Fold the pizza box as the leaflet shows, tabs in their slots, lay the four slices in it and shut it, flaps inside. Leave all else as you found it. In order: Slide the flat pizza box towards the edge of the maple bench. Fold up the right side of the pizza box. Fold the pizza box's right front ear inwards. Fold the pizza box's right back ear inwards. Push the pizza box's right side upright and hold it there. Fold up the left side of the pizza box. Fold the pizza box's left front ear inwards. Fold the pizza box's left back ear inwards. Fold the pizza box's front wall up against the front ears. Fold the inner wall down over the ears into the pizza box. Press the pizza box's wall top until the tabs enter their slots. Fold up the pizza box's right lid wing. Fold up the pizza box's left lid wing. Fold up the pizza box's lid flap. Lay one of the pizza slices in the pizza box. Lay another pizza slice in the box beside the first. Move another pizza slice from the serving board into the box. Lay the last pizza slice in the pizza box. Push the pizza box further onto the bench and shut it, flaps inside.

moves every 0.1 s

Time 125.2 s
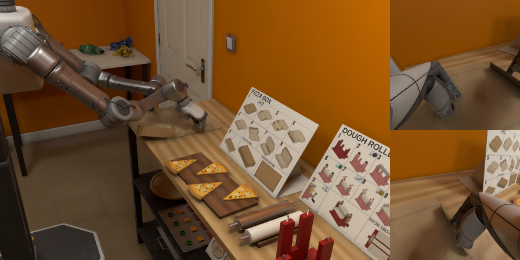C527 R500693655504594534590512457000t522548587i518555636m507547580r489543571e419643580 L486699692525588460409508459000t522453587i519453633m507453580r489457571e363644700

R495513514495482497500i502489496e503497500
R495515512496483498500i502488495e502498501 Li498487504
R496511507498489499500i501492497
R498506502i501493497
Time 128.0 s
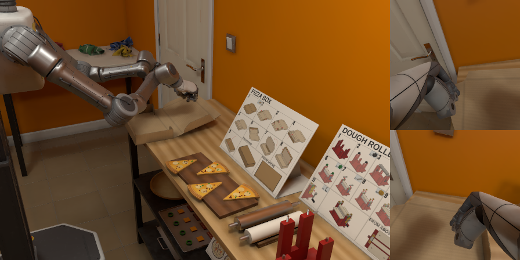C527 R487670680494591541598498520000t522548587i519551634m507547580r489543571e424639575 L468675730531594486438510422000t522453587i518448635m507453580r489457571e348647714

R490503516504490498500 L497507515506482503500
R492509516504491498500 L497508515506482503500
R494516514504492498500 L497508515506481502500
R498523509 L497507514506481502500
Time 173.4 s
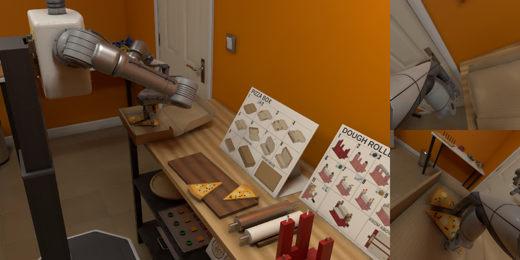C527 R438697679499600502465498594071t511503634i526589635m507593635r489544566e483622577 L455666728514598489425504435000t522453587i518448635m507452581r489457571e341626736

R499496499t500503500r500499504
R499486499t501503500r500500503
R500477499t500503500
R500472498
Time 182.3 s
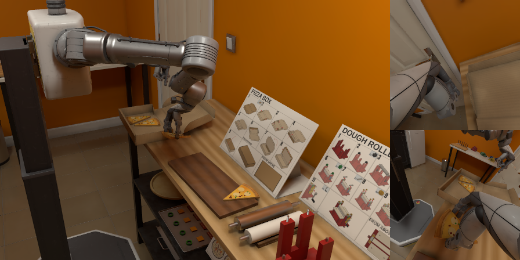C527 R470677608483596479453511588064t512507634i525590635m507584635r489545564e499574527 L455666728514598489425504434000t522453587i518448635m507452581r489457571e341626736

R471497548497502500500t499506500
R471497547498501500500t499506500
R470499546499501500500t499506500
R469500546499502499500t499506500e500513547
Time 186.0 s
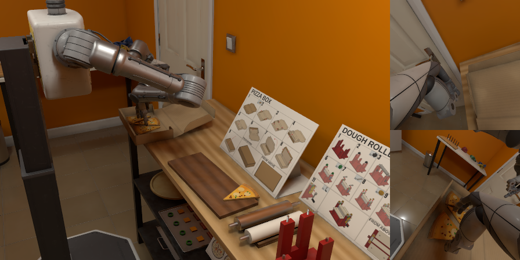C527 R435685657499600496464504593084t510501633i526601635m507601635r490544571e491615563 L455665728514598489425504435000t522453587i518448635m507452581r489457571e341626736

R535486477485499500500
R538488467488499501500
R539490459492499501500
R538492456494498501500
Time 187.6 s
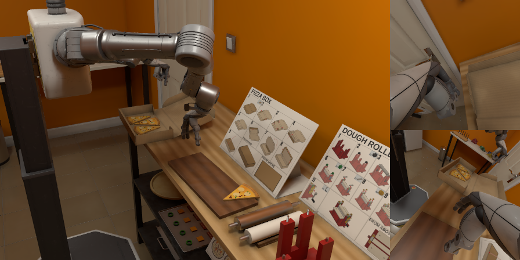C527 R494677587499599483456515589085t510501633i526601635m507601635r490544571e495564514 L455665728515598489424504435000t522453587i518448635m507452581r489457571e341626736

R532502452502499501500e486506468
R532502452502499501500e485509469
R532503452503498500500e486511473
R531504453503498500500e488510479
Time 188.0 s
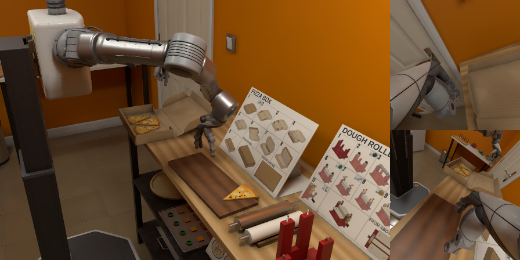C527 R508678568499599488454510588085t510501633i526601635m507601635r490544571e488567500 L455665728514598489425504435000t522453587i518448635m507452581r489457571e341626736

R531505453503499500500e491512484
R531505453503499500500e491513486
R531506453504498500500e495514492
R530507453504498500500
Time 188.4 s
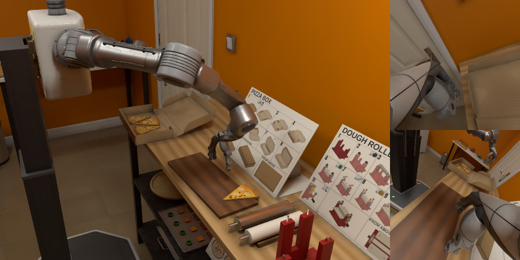C527 R521681549498600494452504588085t510501633i526601635m507601635r490544571e484571494 L455665728514598489425504435000t522453587i518448635m507452581r489457571e341626736

R530508454504499500500
R530509453504499500500
R530510453504499500500e506527510
R528510456504498499500e508528515
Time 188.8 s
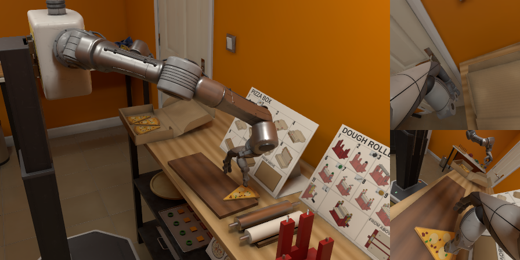C527 R534685530498600501451498587085t510501633i526601635m507601635r490544571e484581494 L455665728514598489425504435000t522453587i518448635m507452581r489457571e341626736

R517507473502499499500e506518513
R505503490e504507508
Re502503503
hold
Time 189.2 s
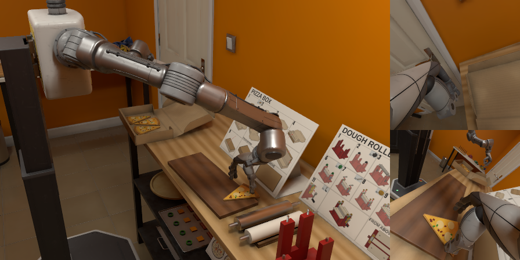C527 R537686525498600503450497587085t510500633i526601635m507601635r490544571e485585496 L455665728514598489424504435000t522453587i518448635m507452581r489457571e341626736

hold
R500506498499504500500
R501513496499507499500e498514499
R501514497
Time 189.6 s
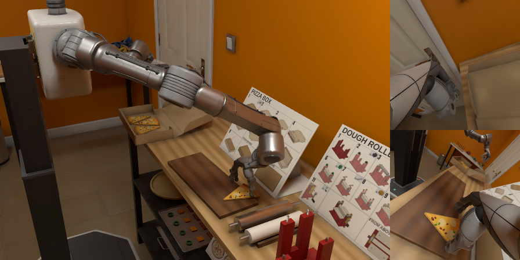C527 R538690524499600502456498590085t510500633i526601635m507601635r490544571e485588496 L455666728514598489424504435000t522453587i518448635m507452581r489457571e341626736

R499511499500502499500
R498509501
R498508500
R499505500
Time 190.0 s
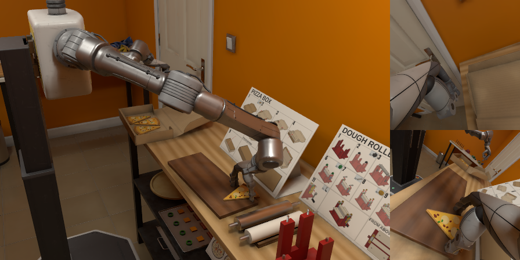C527 R538694524499600502456498590085t510500633i526601635m507601635r490544571e485591497 L455665728514598489425504435000t522453587i518448635m507452581r489457571e341626736

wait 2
Rt501504500i500498500m500498500
Rt501507500i500495500m500495500
Rt502510501i500491500m500491500
Rt502511501i500490500m500489500
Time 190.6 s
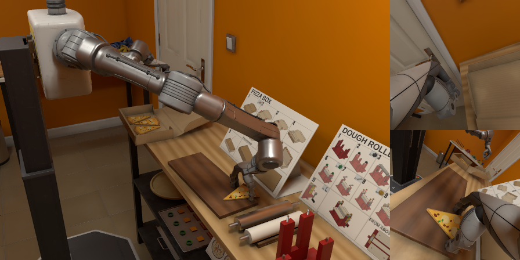C527 R538694524499600502456498590076t511505633i526596635m507597635r490544571e485592497 L455665728514598489425504435000t522453587i518448635m507452581r489457571e341626736

Rt502513501i500489500m500489500
Rt500501500i500489500m500497500
Rt500499500i500489500m500501500
Ri500489500
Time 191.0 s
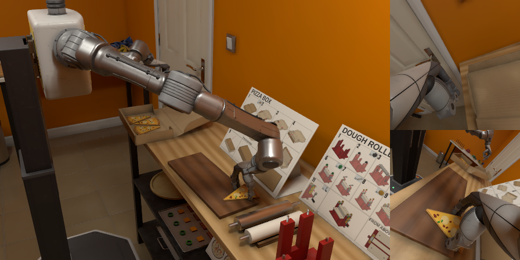C527 R538694524499600501456498590065t511507634i526584636m507592636r490544571e485592497 L455665728514598489425504435000t522453587i518448635m507452581r489457571e341626736

Rt500503500i500501500m500498500
Rt501508500i499501499m500496499r500500497
R499498499t501509500
R498493500t501508500i499498500r500500497
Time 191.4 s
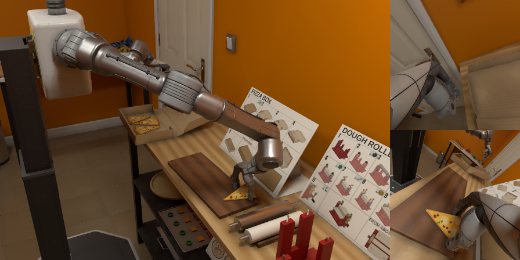C527 R538694524499600501456498590064t512508634i526584635m507591635r490544569e485592497 L455665728514598489425504435000t522453587i518448635m507452581r489457571e341626736

R498486501i500497500m500497500r500500497
R499476500t500506500i500496500m500496500r500500497
R499472500t500506500r500500497
R499479500t500506500r500501498
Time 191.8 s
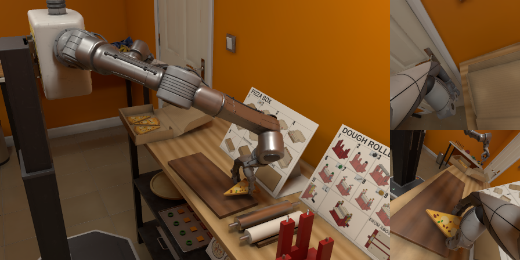C527 R538686524500600502456498590062t512509634i526583635m507591635r490544566e483586493 L455665728514598489425504435000t522453587i518448635m507452581r489457571e341626736

hold
hold
hold
R488495520496500500500t500506500r500501499e501488499
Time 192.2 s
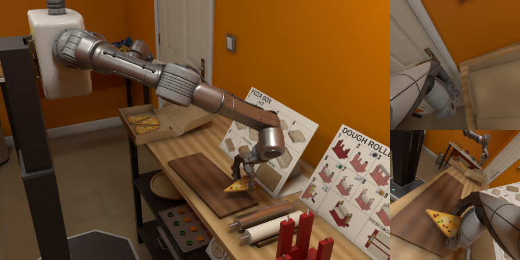C527 R538684524499600502456498590061t512509634i526583635m507590635r490545565e483585493 L455665728514598489425504435000t522453587i518448635m507452581r489457571e341626736

R476491540493501499500t500507500i500497500m500496500e499475495
R470489550492501498500e499473496
R470489550493500498500e502479501
R472490550494500498500e505483507 Le502498499
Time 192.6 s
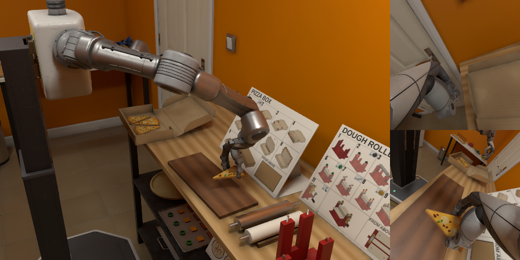C527 R528681541501600491457509590060t512510634i526582636m507590636r490546564e482574491 L455665728514598489425504435000t522453587i518448635m507452581r489457571e341626736

R473493549495500498500e508488511
R473494548496500498500e510491514
R473493548497500498500e511490517
R472494548498500499500e513492521
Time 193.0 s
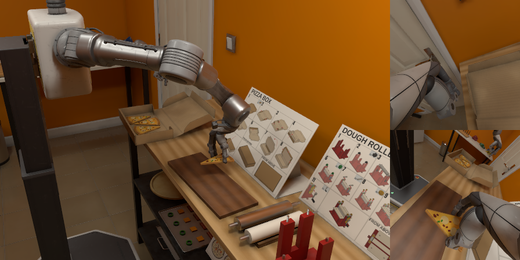C527 R517679561504599484458516589060t512510634i526582636m507589636r490546564e486569496 L455665728514598489424504435000t522453587i518448635m507452581r489457571e341626736

R472494548498500499500t500506500e514497523
R472495548498500499500t500506499e514499524
R471496548499500499500t500506499e515498528
R470498546500500499500t499505499
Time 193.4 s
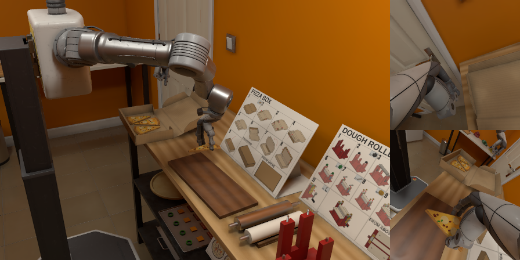C527 R505677581505598480458520588059t512511634i526582636m507589636r490546564e492567507 L455665728514598489424504435000t522453587i518448635m507452581r489457571e341626736

R471497546500500499500t499505500
R470498546500501499500t499505500i499497499
R469499546501501499500t499505500
R468500545502501500500t500507500i499495499m500495499
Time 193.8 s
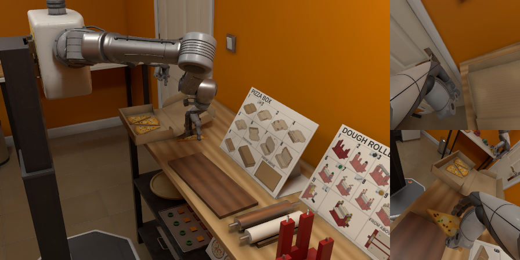C527 R493677601507598480459521588059t512511634i526582635m507589636r490546564e497570519 L455665728514598489425504435000t522453587i518448635m507452581r489457571e341626736

R468500543503501500500t500507500
R467502542504501500500t499507500i500496500
R467502542504501500500t499507500e505526527
R466504541505501501500t499507500m500497500e503529528
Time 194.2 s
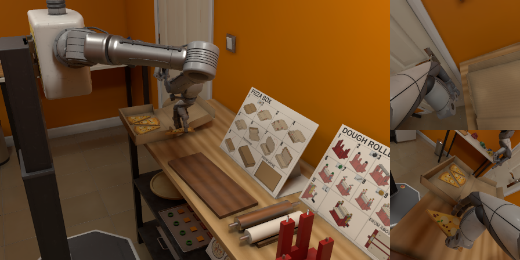C527 R480677619506598483460518590058t512511634i526581635m507588635r490546564e500580530 L455665728514598489425504435000t522453587i518448635m507452581r489457571e341626736

R466504541506502501500t499507500e501532527
R465507539506502502500t499507500
R464507537507502502500t499507500
R463508536508502502500t499507499
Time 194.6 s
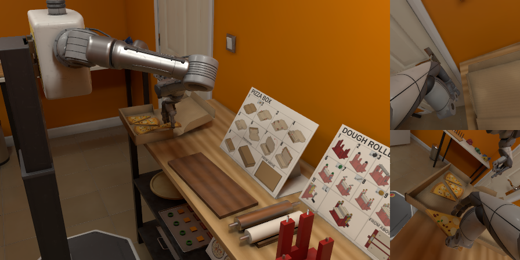C527 R465680637503599491461510592057t512511634i526581635m507588636r490546564e499594541 L455666729514598489425504434000t522453587i518448635m507452581r489457571e341626736

R463511533509503503500t499507499
R469521526508503503500t499507499
R478530517506502502500t499506500
R489529507504501501500t499506500
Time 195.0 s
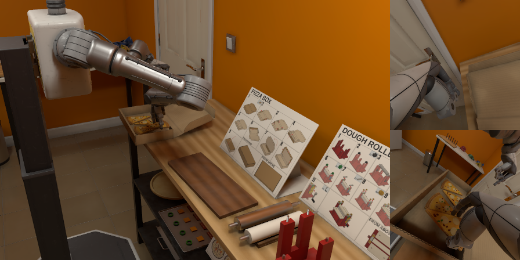C527 R451688649499600500464500593057t512512634i526581635m507588636r490546564e493613547 L455666729514598489425504435000t522453587i518448635m507452581r489457571e341626736

R497522501t498506500
R501517498t498506500
R500515498t498507500
R500509498t498507499
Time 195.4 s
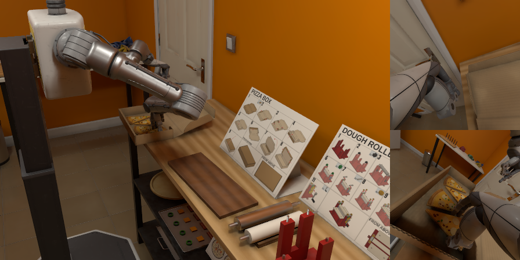C527 R451696649499600502464498593057t512511634i526581635m507588636r490546564e490620547 L455666728514598489425504435000t522453587i518448635m507452581r489457571e341626736

Rt498507499
R500500498t498506499m500497499
Rt498506500
Rt498506500
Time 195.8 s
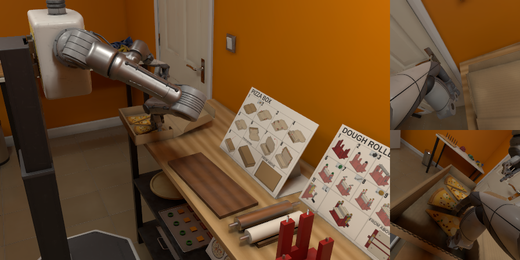C527 R451697649499600502464498593056t512512634i526581635m507588635r490546564e490620546 L455666729514598489425504435000t522453587i518448635m507452581r489457571e341626736

Rt498506500
R500499498t498507500
Rt498507500
R500499498t498507500
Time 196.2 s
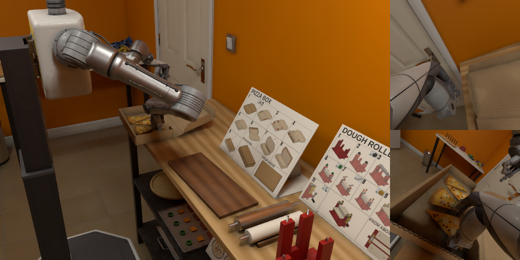C527 R451697649499600502464498593056t512512634i526580635m507587635r490546564e490620546 L455666728514598489425504435000t522453587i518448635m507452581r489457571e341626736

Rt498506500
Rt498506499
Rt498506499
Rt499503500i500498500m500499500
Rt500500501i500500501m500500501
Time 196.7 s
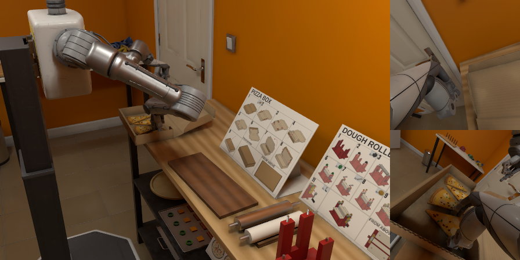C527 R451697649499600502464498593056t512511634i526580635m507588635r490546564e490620546 L455666728514598489425504435000t522452587i518448635m507452581r489457571e341626736

Rt500499500i500501500m500501500
hold
Rt500499499i500501499m500501499
Rt500499500i500502500m500502500
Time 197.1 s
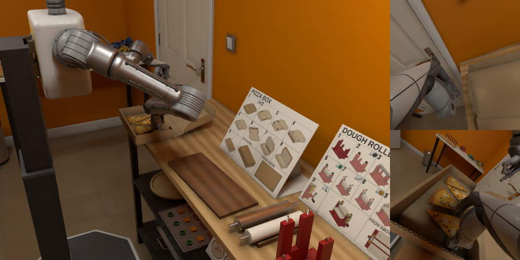C527 R451697649499600502464498593059t512510634i526582635m507589635r490546564e490620546 L455666728514598489425504435000t522453587i518448635m507452581r489457571e341626736

Rt499495500i500505500m500505500
Ri500509500m500505500r500499504
Ri500510500m500503500r500499505
Rt500500499r500499505
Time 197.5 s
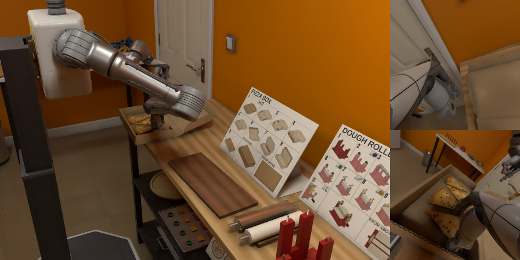C527 R451697649499600502464498593070t511505634i526590635m507594635r490545567e490620546 L455666728514598489425504435000t522453587i518448635m507452581r489457571e341626736

R499493498t500502500r500499504
R499481499t500503500
R498471500t500498500i500505500m500504500
R496468501500502499500t499493500i500508500m500508500r500500501
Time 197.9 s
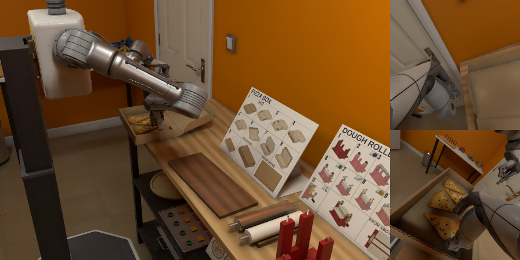C527 R451690649499600502464498593071t511507634i526594636m507594635r490544571e491617546 L455666728514598489425504435000t522452587i518448635m507452581r489457571e341626736

R491466502499504499500t498490500i500511500m500511500
R485461505499506500500t498489500i499510500m500511500e505488512
R480457507498507500500i500507500e505488517
R478457508498508500500e504491520
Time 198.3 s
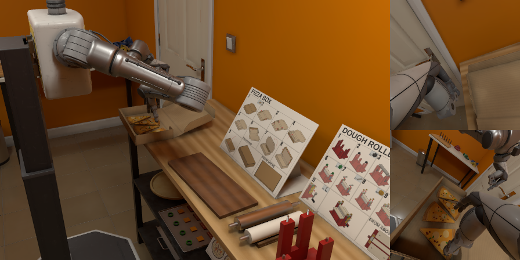C527 R445675651500600500472499596097t509494634i526607636m507607635r490544571e493613549 L455665728514598489425504435000t522453587i518448635m507452581r489457571e341626736

R482466506499506499500i500501500
R490483502
R497495499500501500500
hold
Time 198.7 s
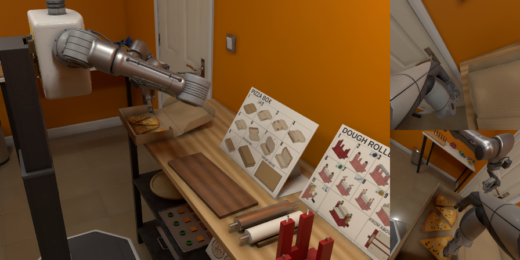C527 R441666653500600499478501597099t509494634i526608636m507608635r490544571e494611554 L455666729514598489425504435000t522453587i518448635m507452581r489457571e341626736

hold
B496503500
B487510501
B475519502
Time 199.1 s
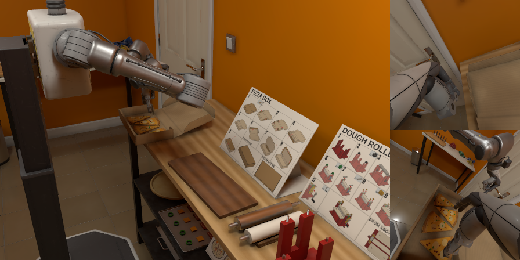C527 R439666653499600500478500598099t509494634i526608636m507608635r490544571e491611554 L453666729514598489425503434000t522452587i518448635m507452581r489457571e338626736

B467525502
B468525501
B477518501
hold
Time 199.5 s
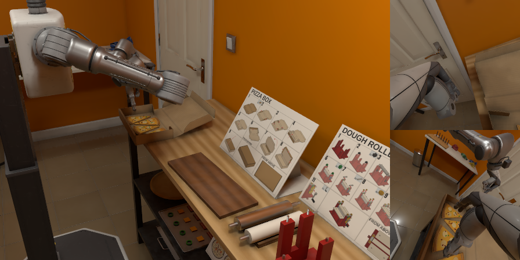C527 R420665657501600499477501597099t509494634i526608636m507608635r490544571e476612558 L434665733515598489425504434000t522453587i518448635m507452581r489457571e322626740

hold
hold
hold
hold
